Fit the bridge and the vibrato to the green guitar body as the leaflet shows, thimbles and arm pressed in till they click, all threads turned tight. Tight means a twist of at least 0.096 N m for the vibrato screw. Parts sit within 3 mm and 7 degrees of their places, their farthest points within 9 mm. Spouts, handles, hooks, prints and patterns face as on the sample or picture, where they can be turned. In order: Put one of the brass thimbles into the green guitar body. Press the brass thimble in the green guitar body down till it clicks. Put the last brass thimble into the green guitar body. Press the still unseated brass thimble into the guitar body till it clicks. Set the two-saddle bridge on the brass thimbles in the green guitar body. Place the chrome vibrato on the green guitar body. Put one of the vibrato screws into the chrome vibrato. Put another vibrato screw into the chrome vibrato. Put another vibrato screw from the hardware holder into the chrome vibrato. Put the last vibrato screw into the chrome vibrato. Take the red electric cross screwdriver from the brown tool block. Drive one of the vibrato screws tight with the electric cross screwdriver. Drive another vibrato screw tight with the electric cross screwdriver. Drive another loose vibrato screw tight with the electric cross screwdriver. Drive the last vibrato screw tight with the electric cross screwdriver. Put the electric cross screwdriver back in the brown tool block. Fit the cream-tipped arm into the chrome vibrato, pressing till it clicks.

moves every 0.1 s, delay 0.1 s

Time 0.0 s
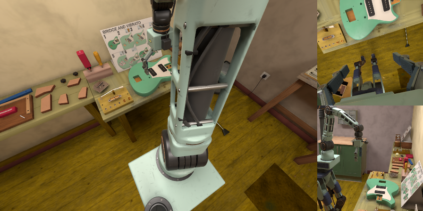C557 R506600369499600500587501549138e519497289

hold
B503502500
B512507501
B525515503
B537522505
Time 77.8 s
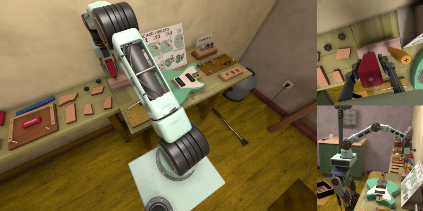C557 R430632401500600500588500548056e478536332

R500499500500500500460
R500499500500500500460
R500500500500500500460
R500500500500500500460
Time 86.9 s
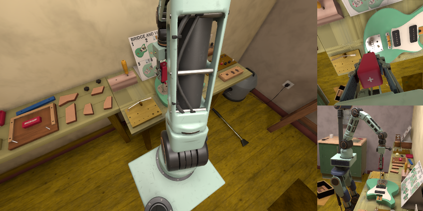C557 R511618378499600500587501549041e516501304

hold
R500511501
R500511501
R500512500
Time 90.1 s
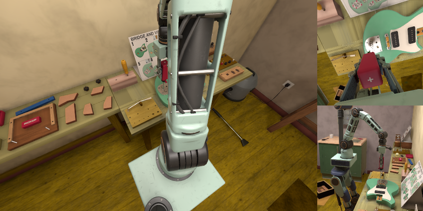C557 R514614379499600501587500549041e518501302

R530500509
R525505506500501499500
R519508504
R509507502
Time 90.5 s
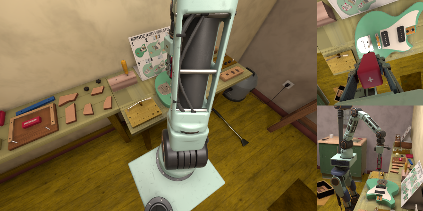C557 R526614382500600501588500547041e520502305

R503504500
hold
hold
hold
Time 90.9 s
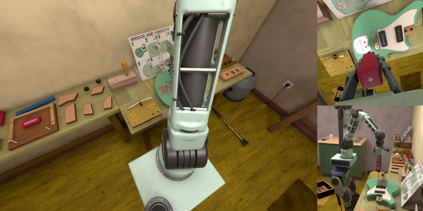C557 R527616383500600501588500547041e521502306

R499501500
R498503500
R499506500
R500507500
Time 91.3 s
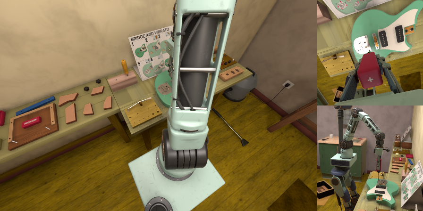C557 R527618383500600501588500547041e520503307

R500507500
R500509500
R500510500
R500511501
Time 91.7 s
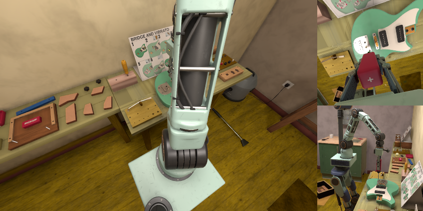C557 R527618383500600501588500547041e520503308

hold
R500511501
R500512500
hold
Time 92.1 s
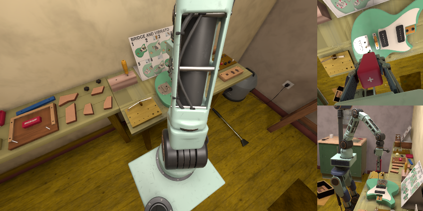C557 R527619383500600500588500547041e520503308

R500512500
hold
R500512501
hold
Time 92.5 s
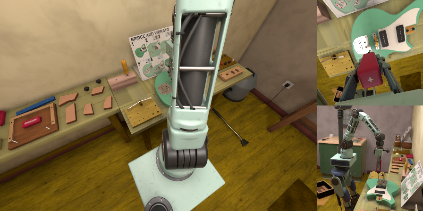C557 R527619383500600500588500547041e520503309

R500512500
hold
R500512500
hold
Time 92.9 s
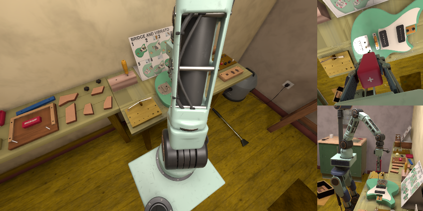C557 R527620383500600500588500547041e520503309

R500512501
hold
R500512500
R500512500
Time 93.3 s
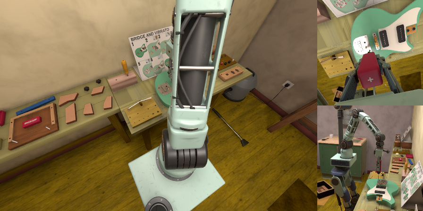C557 R527620383500600500588500547041e520503309

hold
R500512501
hold
R500512500
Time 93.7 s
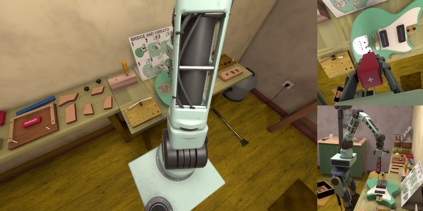C557 R527621383500600500588500547041e520504310

hold
hold
R500511500
hold
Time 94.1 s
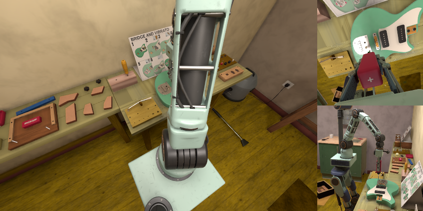C557 R527621383500600500588500548041e520504310

hold
hold
hold
R500499500
R499486501
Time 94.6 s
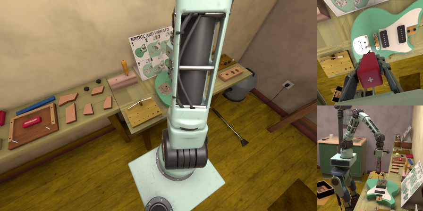C557 R527621383500600500588500548041e520503309

R495477509
R489469519
R485483526500500501500
R484499532
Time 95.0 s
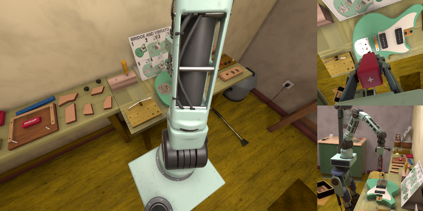C557 R524613388500600501588500547041e519504311

R486506528499499500500
R488508521500499500500
R493507511
R498503504
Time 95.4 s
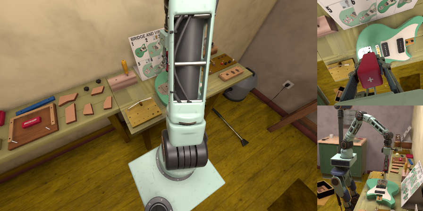C557 R518616399499600499588501548041e517509319

hold
hold
R500500499
hold
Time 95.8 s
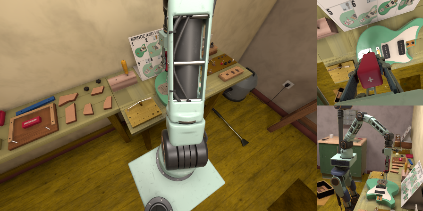C557 R518616399499600500588501548041e517509319

hold
R500501500
R500504500
R500506500
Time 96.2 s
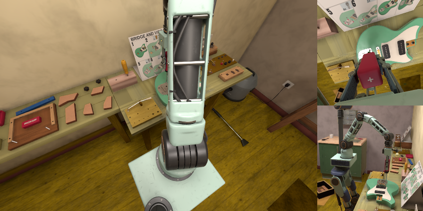C557 R518617399499600500588501548041e517510319

R500507500
R500507500
R500510500
R500511500
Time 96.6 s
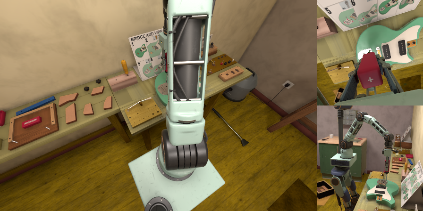C557 R518618400499600500588501548041e517510321

R500512500
hold
R500512500
R500512500
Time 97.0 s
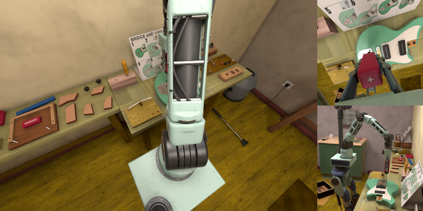C557 R518619400499600500588501548041e517510321

R500512500
R500513500
hold
R500513500
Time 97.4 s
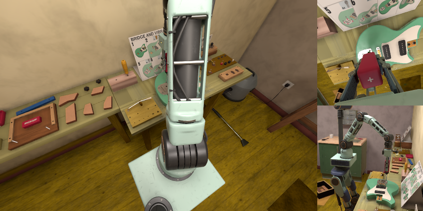C557 R518619400499600500588501548041e517510321

hold
R500513500
hold
R500513500
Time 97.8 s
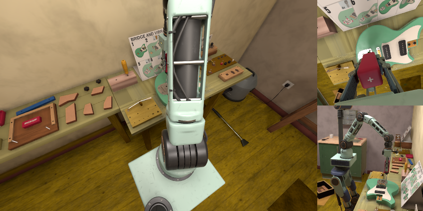C557 R518620400499600500588501548041e517510321

hold
R500513500
hold
R500513500
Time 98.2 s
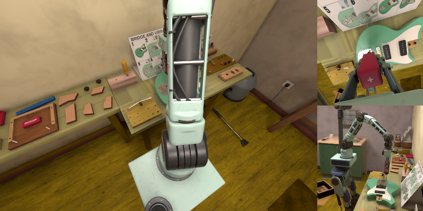C557 R518620400499600500588501548041e517511321

hold
R500513500
hold
R500513500
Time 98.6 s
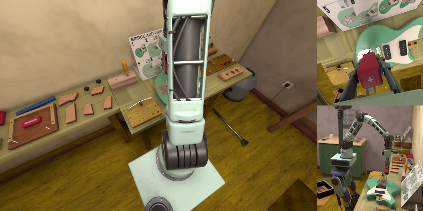C557 R518621400499600500588501548041e517511322

hold
hold
R500512500
R500512500500500500500
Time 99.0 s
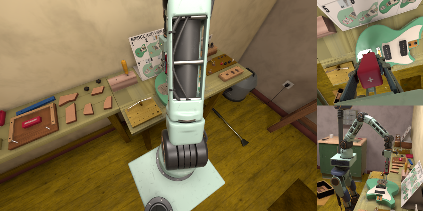C557 R518621400499600500587500549041e517511322

hold
hold
hold
hold
